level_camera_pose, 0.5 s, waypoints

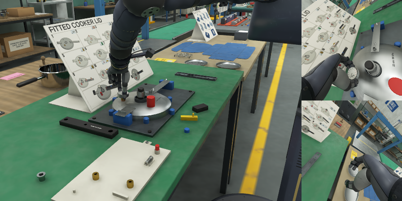R 375 145 1499, 0 100 0, -82 0 58, 40, tips 15 19 124, 24 75 125, 6 74 125, -10 40 66, -21 39 60. L -107 381 962, 0 100 0, 23 0 -97, 37, tips 15 -21 124, 24 -72 125, 6 -73 125, -10 -43 56, -22 -42 51. Camera 457, 0 39 92, 100 1 0
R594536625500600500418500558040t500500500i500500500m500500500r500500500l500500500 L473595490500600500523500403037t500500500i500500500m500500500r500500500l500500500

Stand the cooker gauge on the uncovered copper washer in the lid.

R594536625500600500418500558041r500500499 L473596490500600500468500405022t502480495i499511498m500510497l501500500
